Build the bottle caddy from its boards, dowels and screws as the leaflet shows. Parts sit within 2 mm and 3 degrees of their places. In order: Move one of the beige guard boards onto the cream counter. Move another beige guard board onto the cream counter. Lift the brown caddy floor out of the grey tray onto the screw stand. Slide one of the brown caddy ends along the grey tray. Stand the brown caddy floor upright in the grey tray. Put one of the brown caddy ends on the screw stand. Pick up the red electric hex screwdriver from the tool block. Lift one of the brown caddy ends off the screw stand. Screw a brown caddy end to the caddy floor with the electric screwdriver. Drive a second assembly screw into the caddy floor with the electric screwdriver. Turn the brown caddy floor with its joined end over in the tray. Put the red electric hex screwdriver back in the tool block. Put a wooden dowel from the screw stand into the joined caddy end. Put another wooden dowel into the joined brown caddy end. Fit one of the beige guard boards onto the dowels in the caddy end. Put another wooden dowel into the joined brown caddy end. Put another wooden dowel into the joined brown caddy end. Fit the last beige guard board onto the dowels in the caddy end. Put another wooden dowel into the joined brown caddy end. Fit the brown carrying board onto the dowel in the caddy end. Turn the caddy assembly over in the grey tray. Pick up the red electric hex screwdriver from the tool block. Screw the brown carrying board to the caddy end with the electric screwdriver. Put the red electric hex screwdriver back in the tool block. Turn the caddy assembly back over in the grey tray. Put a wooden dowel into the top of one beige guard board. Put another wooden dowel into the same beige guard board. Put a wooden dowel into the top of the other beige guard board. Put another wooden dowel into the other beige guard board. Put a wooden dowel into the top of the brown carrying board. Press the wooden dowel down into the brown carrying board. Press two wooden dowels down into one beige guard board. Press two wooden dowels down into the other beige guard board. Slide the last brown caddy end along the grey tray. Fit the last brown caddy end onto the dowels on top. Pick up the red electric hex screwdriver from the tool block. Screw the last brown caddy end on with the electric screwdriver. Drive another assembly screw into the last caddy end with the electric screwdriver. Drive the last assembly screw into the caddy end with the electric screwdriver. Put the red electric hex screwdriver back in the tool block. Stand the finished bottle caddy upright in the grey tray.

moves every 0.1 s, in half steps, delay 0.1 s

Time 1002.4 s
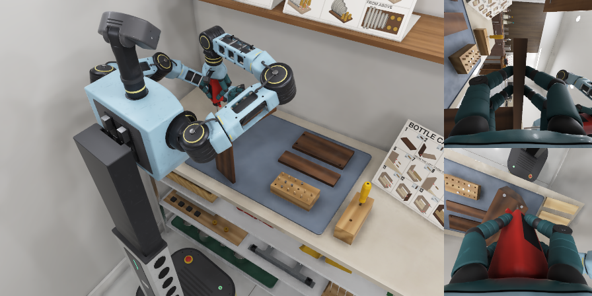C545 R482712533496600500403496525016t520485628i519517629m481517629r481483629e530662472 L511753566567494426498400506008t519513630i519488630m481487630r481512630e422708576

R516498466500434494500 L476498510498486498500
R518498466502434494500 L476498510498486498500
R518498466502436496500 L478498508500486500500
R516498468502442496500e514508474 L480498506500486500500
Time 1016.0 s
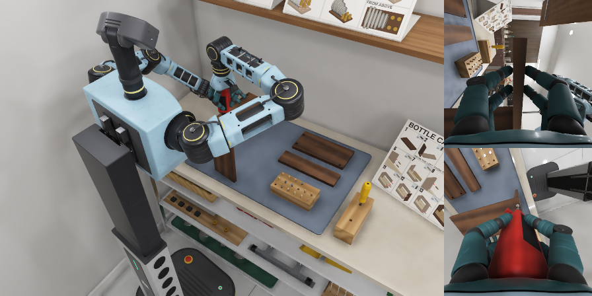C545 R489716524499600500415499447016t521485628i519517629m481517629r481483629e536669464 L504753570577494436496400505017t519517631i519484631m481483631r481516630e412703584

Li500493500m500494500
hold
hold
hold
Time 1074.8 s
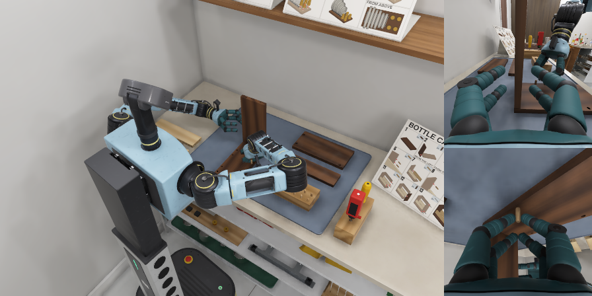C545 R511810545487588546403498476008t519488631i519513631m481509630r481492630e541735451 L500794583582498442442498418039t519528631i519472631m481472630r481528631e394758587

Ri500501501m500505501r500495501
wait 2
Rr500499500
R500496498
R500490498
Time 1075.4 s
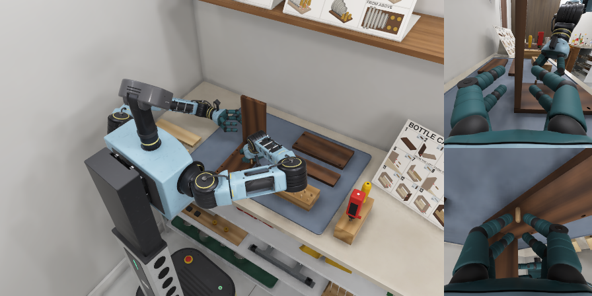C545 R511810545487588546403498476015t519485631i519515631m481515631r481485631e541735451 L499794584582498442442498418039t519528631i519472631m481472630r481528631e394757587

R500482498
R498478498
R498480500494500498500
R496488502482498494500
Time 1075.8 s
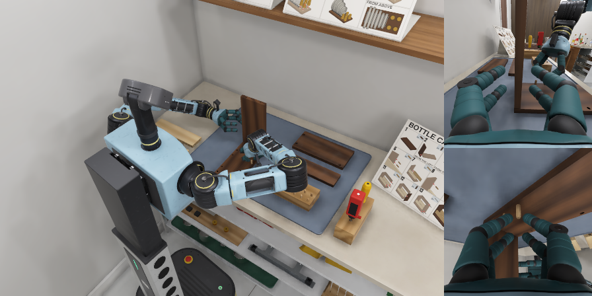C545 R512808545487588547403498476014t519485631i519515632m481515631r481485631e541734451 L499794583582498442442498418039t519528631i519472631m481472630r481528631e394758587

R496496504472498490500
R496500506466496488500
R496502506464496488500t500505500i500494500m500495500r500505500
R494502506466496490500
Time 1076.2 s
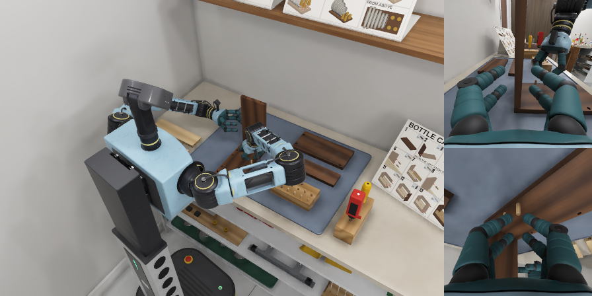C545 R511807546491593534403500475014t519485631i519515632m481515631r481485631e540732457 L500794583582498442442498418039t519528631i519472631m481472630r481528631e394758587

R494500504472498492500t500505500i500494499m500495500
R496500500t500505500i500494499m500495500r500505500
R498502498t500505500i500494500m500495500r500505500
R500508496t500505500i500495500m500495500r500505500
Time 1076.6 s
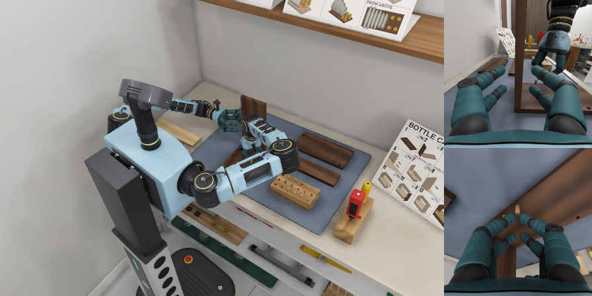C545 R511807546495598517404500473002t519490631i519509631m481510631r481490631e537730467 L499794584582498442442498418039t519528631i519472631m481472630r481528631e394757587

R500514496t500502500i500499500m500498500r500503500e496502510
R500518498t500505498i500494497m500494497r500506498
R500520498t500505497i500492496m500492496r500507496
R500524498t500506497i500491496m500491496r500508496
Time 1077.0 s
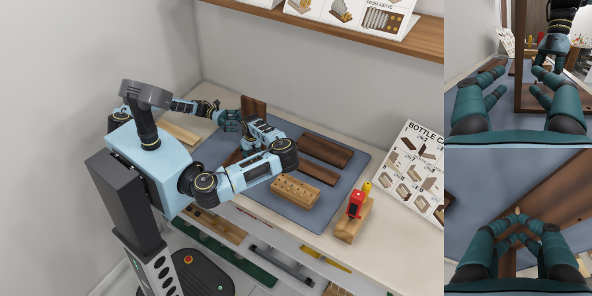C545 R511809546495598517404500473000t518494631i519506631m481507631r481493631e536730468 L499794583582498442442498418039t519528631i519472631m481472630r481528631e394758587

R500526496
R500528496
R500522496500500500500
R500510496
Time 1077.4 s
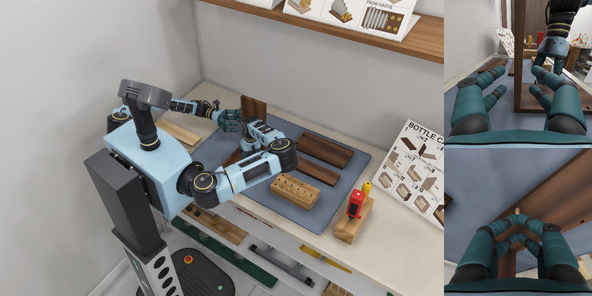C545 R511811546496598517404500473000t518495630i519505630m481506631r481494631e536731469 L499794583582498442442498418039t519528631i519472631m481472630r481528631e394758587

R502496496
R502482496
R500478496
Rr500508496
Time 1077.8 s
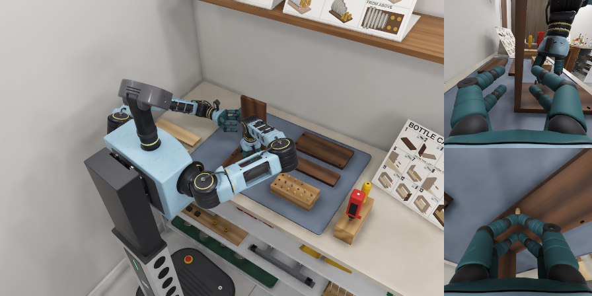C545 R511810546496599516404500473000t518495630i519506631m481506631r481494631e536731468 L499794584582498442442498418039t519528631i519472631m481472630r481528631e394758587

R498490496t500506498i500489496m500490496r500509496
Rt500507497i500488494m500489495r500511495
Rt500508496i500487493m500488494r500512494
Rt500509496i500486493m500487494
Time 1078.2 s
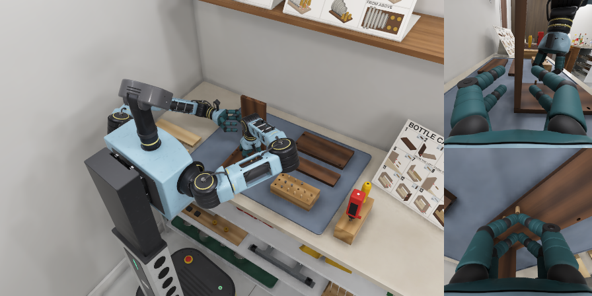C545 R511808546496598517404500473000t518495631i519506631m481505631r481494631e536730467 L499794584582498442442498418039t519528631i519472631m481472630r481528631e394758587

hold
Rt500506498i500490496m500491496r500509496
Rt500502499i500496498m500496498r500504498
Rm500497498r500503498
R500500496
Rt500502499
hold
Ri500496498
hold
R498496498 L498494498
R498482498 L500476498
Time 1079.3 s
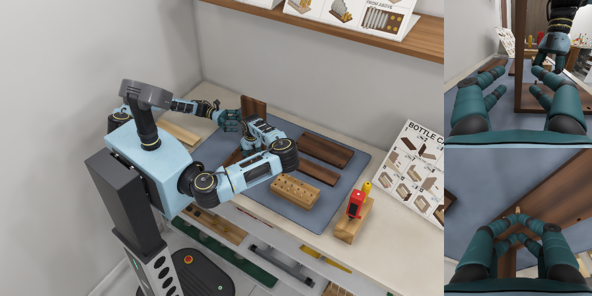C545 R511808546495598517404500473000t518494631i519507631m481506631r481493630e536730467 L499794584582498442442498418039t519528631i519472631m481472630r481528631e394758587

R498464498 L502452500
R500454498r500503499 L512430512
R500456496 L524422524
R500464498t500502499e498480498 L540428540500500500500
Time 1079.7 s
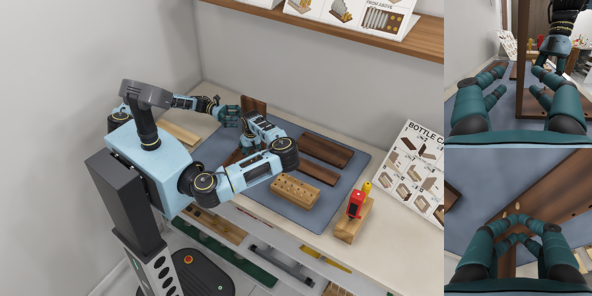C545 R511802546496598517404500473000t518494631i519507631m481506631r481493630e536728466 L501786585582498442442498418039t519528631i519472631m481472630r481528631e392754588

R500472498 L550444550
R500482498 L552458552
L546470546
L536476536
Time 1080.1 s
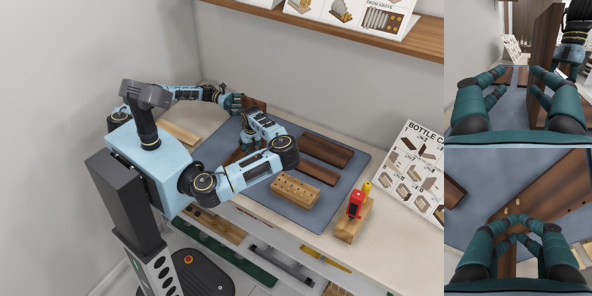C545 R511798546496598517404500473000t518494631i519507631m481506631r481493630e536725466 L509777593581498442442497419039t519528631i519472631m481472630r481528631e401751588

L526482524
Rt500501499 L514488512
L506494504
hold
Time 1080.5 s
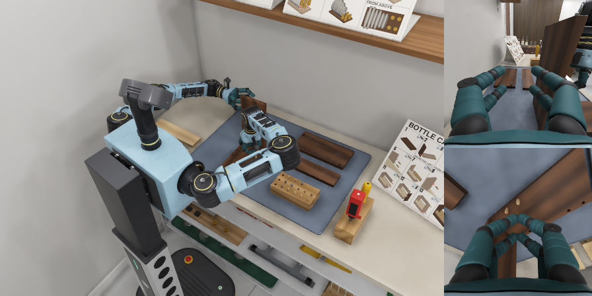C545 R511798546496598517404500473000t518493631i519507631m481506631r481493630e536725466 L513774598581498442442498419039t519528631i519472631m481472630r481528631e410751585

Ri500497498m500497498
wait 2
R498496498 L498494496
R498486498m500497499e498490502 L498486496e506488498
R498472498e498474502 L498470496e508472498
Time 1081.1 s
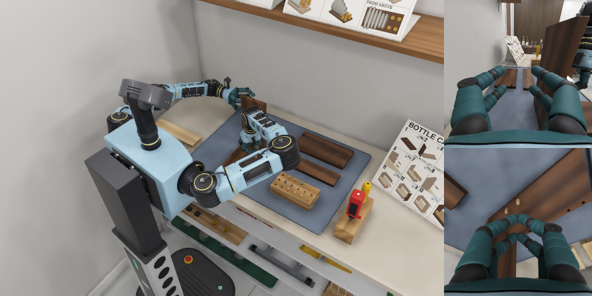C545 R511798546495598517404500473000t518493630i519507630m481506630r481493630e536725466 L513774598582498442442498418039t519528631i519472631m481472630r481528631e410751585

R498454498e500460502 L498454498e506458498
R498442498e500452502 L498440496e502450500
R500440498t500502499e500450502 L498440496e502450500
R500444498e500452502 L498444496e504452498
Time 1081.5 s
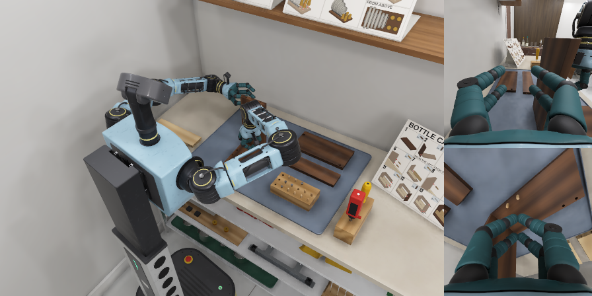C545 R511790546495598517404500473000t518493630i519507630m481506630r481493630e536719465 L513766598582498442442498418039t519528631i519472631m481472630r481528631e410744586

R500448498e500452502 L498448498e506452496
R500450498i500496499e500452502 L498448498e508452496
R498450498e500450502 L498448496e508450496
R498446496e500448502 L498444496e506448496
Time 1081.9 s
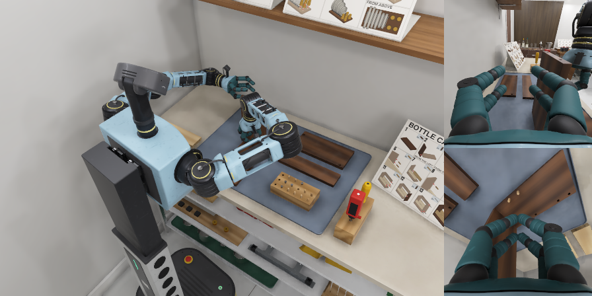C545 R511781546495598517404500473000t518494630i519507631m481506630r481493630e536710465 L513757598582498442442498418039t519528631i519472631m481472630r481528631e410736586

R498444496e500446502 L498444496e506448498
R498448498e500450502 L498446496e506450498
R500452498e500454504 L498450496e508454496
R500450498m500496498e500452504 L498450496e508452496
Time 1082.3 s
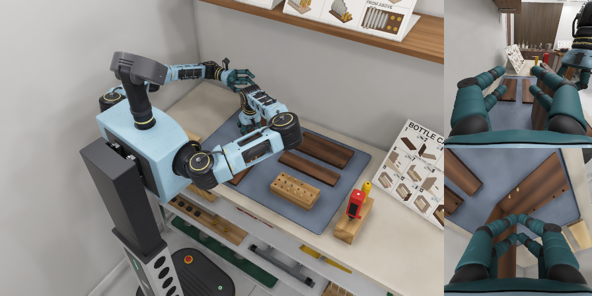C545 R511772546495598517404500473000t518493630i519506631m481506630r481493630e536701465 L513748598582498442442498418039t519528631i519472631m481472630r481528631e410726586

R500452498r500504498e500450504 L498454496e510452494
R498462498e500458504 L498462496e512460494
Re500476502
Rm500496499
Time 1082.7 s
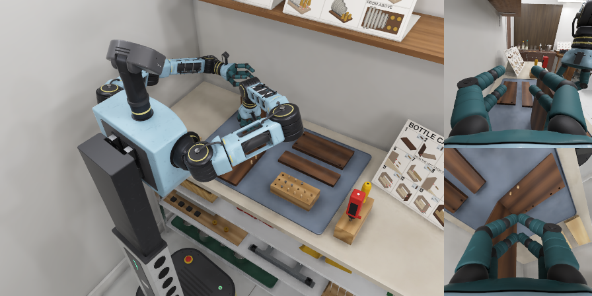C545 R511764546495598517404500473000t518493630i519506631m481506630r481493630e536692466 L513741598582498442442498418039t519528631i519472631m481472630r481528631e410718585

Rr500503499 L498496498
R500496498
L498496496
hold
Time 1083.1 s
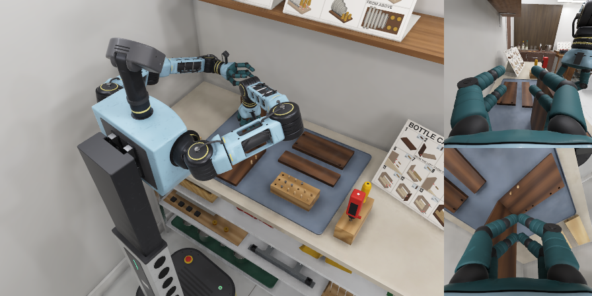C545 R511764546495598517404500473000t518493630i519506631m481506631r481493630e536691466 L513741598582498442442498418039t519528631i519472631m481472630r481528631e410717585

hold
B501497502
B503486507
B506471515
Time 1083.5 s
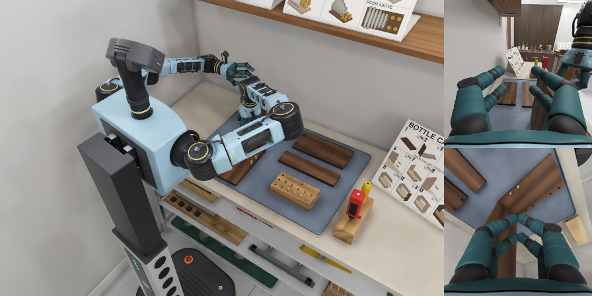C545 R511764546496598517404500473000t518493630i519506631m481506631r481493630e537691466 L513740598582498443443498418039t519528631i519472631m481472630r481528631e410717585

B508458522
B510451525
B511450525
B510455523
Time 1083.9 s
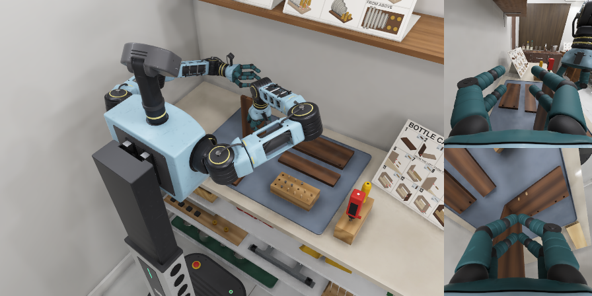C545 R523764542494598517406500467000t518493630i519506631m481506631r481493630e551691463 L522740594585498448448498415039t519528631i519472631m481472630r481528631e418717576

B507465519
Rm500497498 B504480511
Ri500497498
hold
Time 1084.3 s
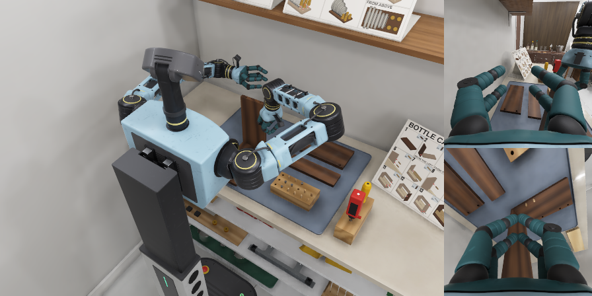C545 R531764540493598516407500462000t518493630i519506631m481506630r481493630e564691463 L527741592588498452452498412039t519528631i519472631m481472630r481528631e425717568

hold
hold
hold
hold
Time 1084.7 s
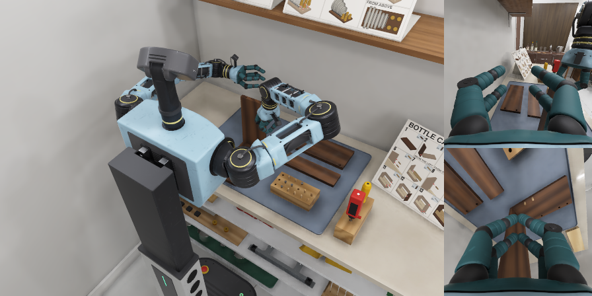C545 R529764540494598516407500463000t518493630i519507630m481506630r481493630e564691463 L525740593588498452452498412039t519528631i519472631m481472630r481528631e425717568

hold
hold
hold
L498480502500494498500t500513500i500487500m500487500r500513500
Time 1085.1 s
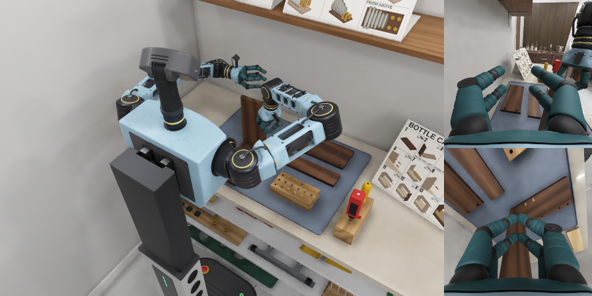C545 R530764540494598516407500463000t518493630i519507630m481506630r481493630e564691463 L526740592588498452452498412039t519528631i519472631m481472630r481528631e425717568

L502468506500488494500t500522500i500477500m500477500r500523500
L506474518498476488500t500520500
L506494530498464484500m500487500
L502514544498452482500r500506500
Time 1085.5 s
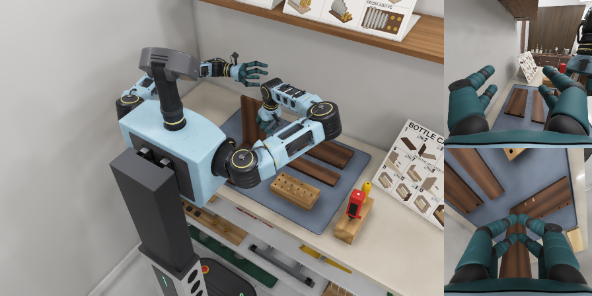C545 R530764540494598516407500463000t518493630i519507630m481506630r481493630e564691463 L527737595591494460460499408079t519548631i519453631m481453631r481547631e421716569

L496526554498442484500i500498500m500498500
L486538564498436490500
Rm500496499 L472546568498432498500
L455554570500432510500
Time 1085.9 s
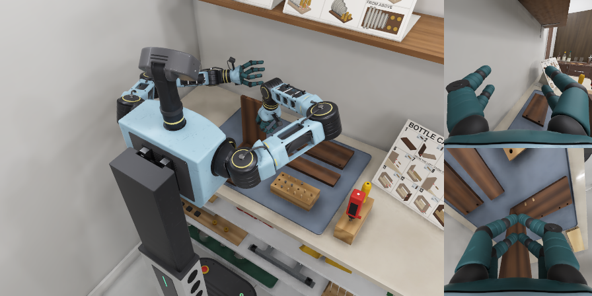C545 R529764540494598516407500463000t518493630i519507630m481506630r481493630e564691463 L527741605599486492492500400084t519550631i519450631m481450631r481551631e414723568

L441562568500434522500
L424570561498440534500
L412574549498448542500
L398576531498460552500
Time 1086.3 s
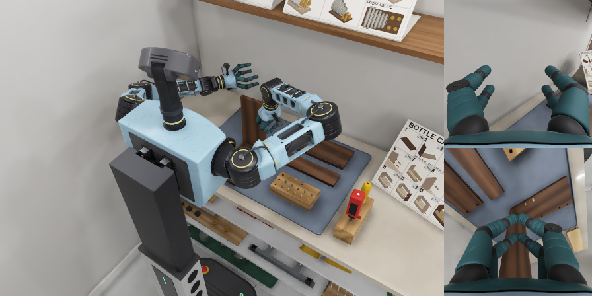C545 R529764540494598516407500463000t518493630i519507630m481506631r481493630e564691463 L516752618596499529529501404084t519550631i519450631m481450631r481551631e402731565

Ri500496499 L392574513498470560500
L390566493500484564500
L390558475500494566500
L390552459500506566500
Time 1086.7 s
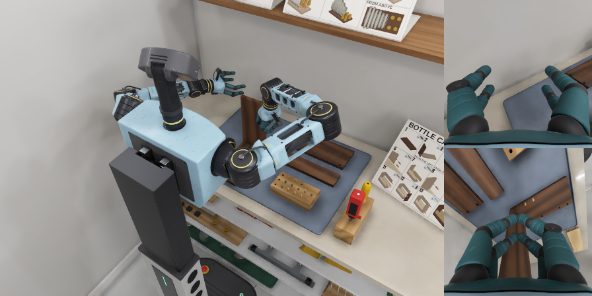C545 R529764540494598516407500462000t518493630i519506631m481506631r481493630e564691463 L498766621585530544542514410084t519550631i519450631m481450631r481551631e388734560

L390552449500514568500
L390552443500522566500
L390554441500528564500
L386560445500532562500
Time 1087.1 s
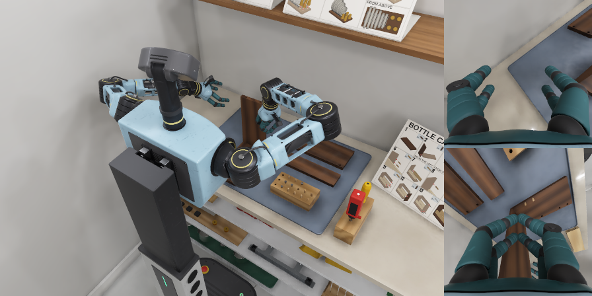C545 R529764540494598516407500462000t518493630i519506631m481506631r481493630e564691463 L479775613570560539526529408084t519550631i519450631m481450631r481551631e375721559

L382566451500532560500
L376570457500532558500
L374570461498532554500
L370568463496530550500
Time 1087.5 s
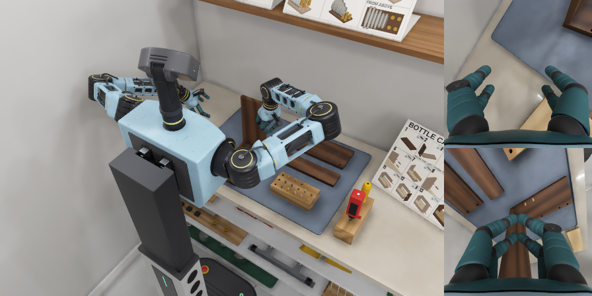C545 R529764540494598516407500462000t518493630i519506631m481506631r481493630e564691463 L458787604551581528498534406084t519550631i519450631m481450631r481551631e368714556

L370562463494530548500
L366556461492530546500
L366550459490530544500
L364542457488528542500
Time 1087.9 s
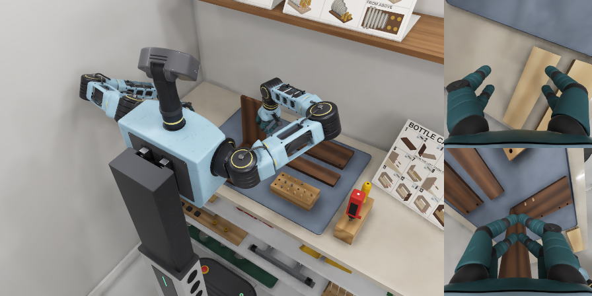C545 R529764540494598516407500462000t518493630i519506631m481506631r481493630e564691463 L435798598531593518472527408084t519550631i519450631m481450631r481551631e362710552

Rm500497498 L368534455486528540500
L378526457486526536500
Ri500497498 L390520459486524532500
L408518465488520526500
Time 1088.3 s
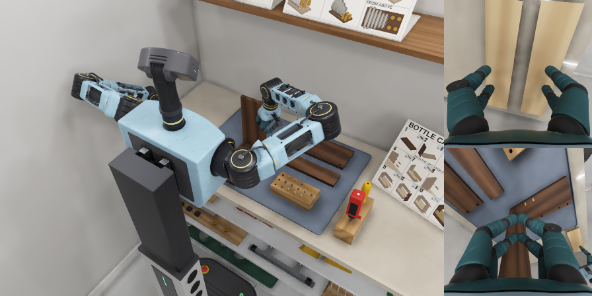C545 R529764540494598516407500463000t518493630i519506631m481506630r481493630e564691463 L413804590512599507453512413084t519550631i519450631m481450631r481551631e358706547

L426520473490514520500
L452524482492508514500
L474526490496504508500
L492520494
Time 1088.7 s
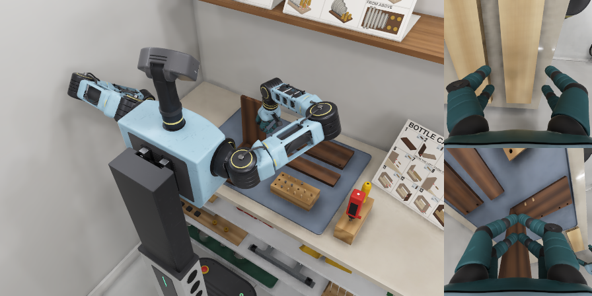C545 R529764540494598516407500463000t518493630i519507630m481506630r481493630e564691463 L400808586501600500445501417084t519550631i519450631m481450631r481551631e356704545

hold
hold
hold
hold
L500512498
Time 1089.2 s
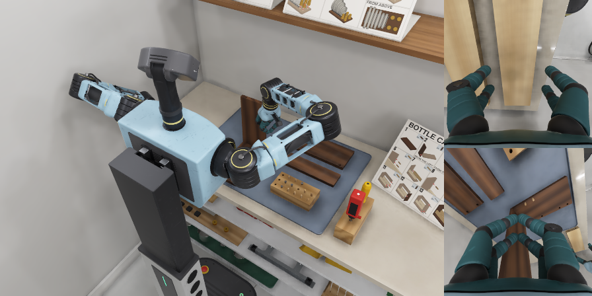C545 R529764540494598516407500463000t518493630i519507630m481506630r481493630e564691463 L400810585500600500444500417084t519550631i519450631m481450631r481551631e357705546

L502528498
L502538498
L502540498
L502534498
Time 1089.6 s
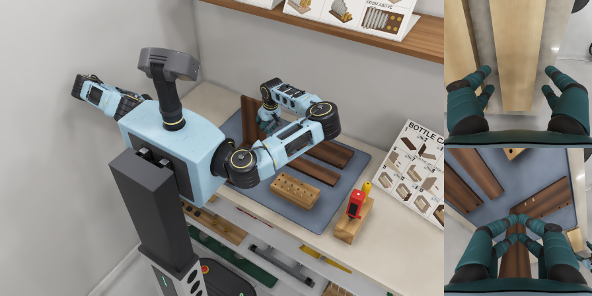C545 R529764540494598516407500463000t518493630i519507630m481506630r481493630e564691463 L400815585500600500444500417084t519550631i519450631m481450631r481551631e358707547

L500528496
Rm500496499 L500516496
Ri500496499 L500508496
hold
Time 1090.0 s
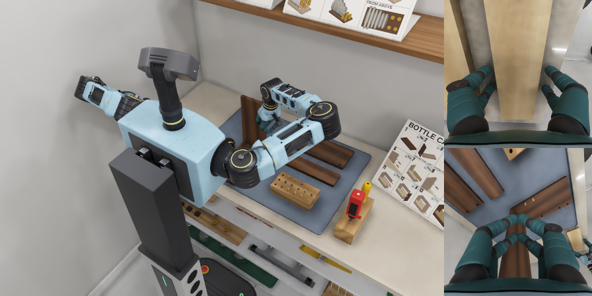C545 R529764540494598516407500463000t518493630i519507630m481506630r481493630e564691463 L400819585500600500444500417084t519550631i519450631m481450631r481551631e360710549

Lt500493500i500506500m500507500r500494500
Lt500487500i500512500m500513500r500488500
Lt500487500i500512500r500488500
Lt500489500i500512500m500512500r500488500
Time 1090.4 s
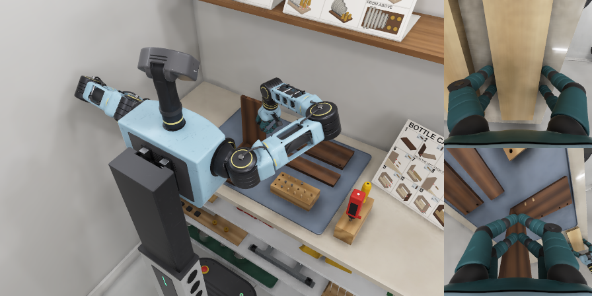C545 R529764540494598516407500463000t518493630i519506631m481506631r481493630e564691463 L400820585500600500444500417069t519542631i519456631m481457631r481544631e360710549

Li500510500m500511500r500491500
Lt500477496i500534493m500535493r500468494
Lt500463489i500553480m500554479r500449481
Lt500459486i500558473m500559472r500444474
Lr500444474
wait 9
Ri500497498 L500496498
L500488498
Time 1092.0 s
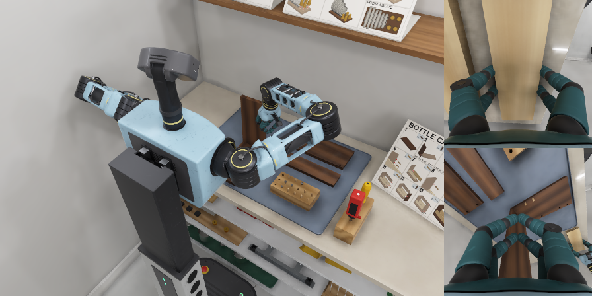C545 R529764540494598516407500463000t518493630i519506631m481506631r481493630e564691463 L400820585500600500444500417062t519538630i519459631m481460631r481539631e360710549

L500480498
L502468498
L502458496
L502448496
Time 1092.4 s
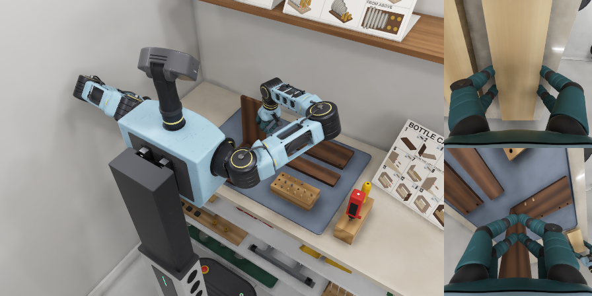C545 R529764540494598516407500463000t518493630i519507630m481506631r481493630e564691463 L400816586500600500444500417062t519538630i519459631m481460631r481539631e359709548

L500442496
L500444498
L500450498
L500466498
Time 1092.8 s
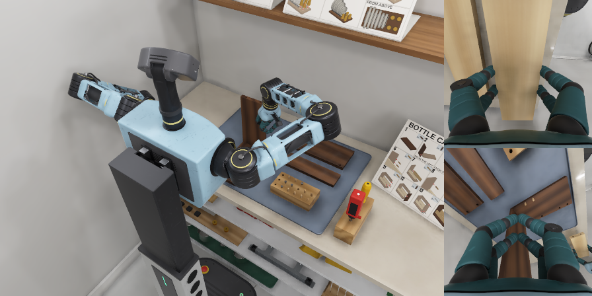C545 R529764540494598516407500463000t518493630i519507630m481506631r481493630e564691463 L400808585500600500444500417062t519538630i519459631m481460631r481539631e356704546

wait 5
Ri500496499 L502498496
Rm500497499
hold
Rm500497498
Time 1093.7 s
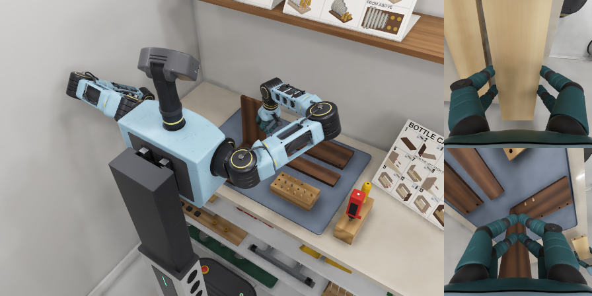C545 R529764540494598516407500463000t518493630i519507630m481506631r481493630e564691463 L400805585500600500444500417062t519538630i519459631m481460631r481539631e355702544

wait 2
R498486496498512500500t500499500i500499499m500500499r500500499 L524492490494500492500
R496474494496526500500t500488501i500511501m500511501r500489501 L548488482488500484500
R494458494494540502500t500476501i500524501m500524501r500477501 L574482473484500476500
R492448494492548502500t500474501i500527501m500526501r500474501 L590480467480502470500
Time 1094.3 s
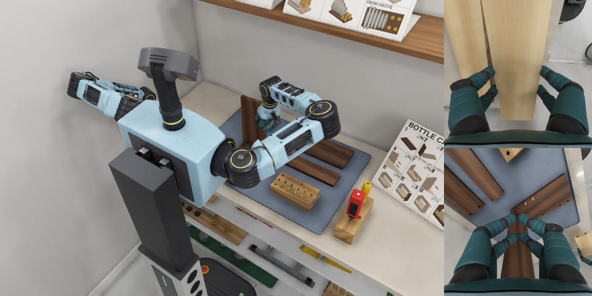C545 R529761540495599515404500471007t518487631i519511631m481511630r481488631e563690464 L405804584505600496444500417062t519538630i519459631m481460631r481539631e356703545

R492438492490558502500t500483500r500481500 L608476461476502464500
R490432492488564502500i500510499e480458514 L622474457472502458500
R490428492486568502500r500497499e476456516 L630474453468500454500
R490428492486568502500m500501500e474456516 L636474451466500452500
